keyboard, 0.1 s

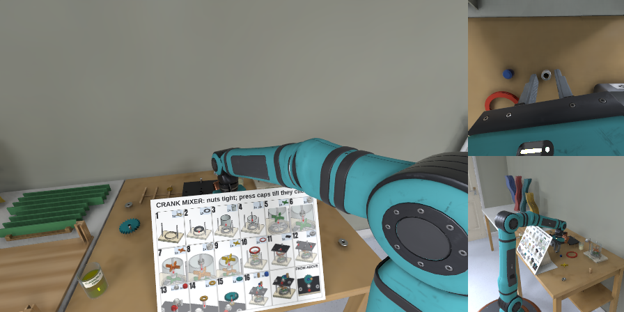R -10 567 574, 8 98 -20, -93 0 -37, 34. Base. Camera 1393, 0 47 88, 100 1 0

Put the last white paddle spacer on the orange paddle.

-
